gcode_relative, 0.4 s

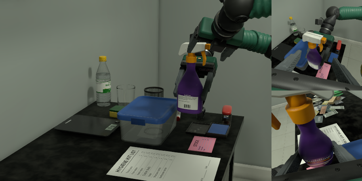R 409 -319 185, 55 55 -62, 71 -70 0, 80. L 412 -218 337, -17 -82 -55, -90 35 -24, 87. Base. Camera 998 796 545, -33 -90 -27, -94 34 0

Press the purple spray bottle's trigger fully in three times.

T1 G91 G1 X-6.7 Y16.1 Z0.0 A0.2 B-0.1 C4.0 S69.8
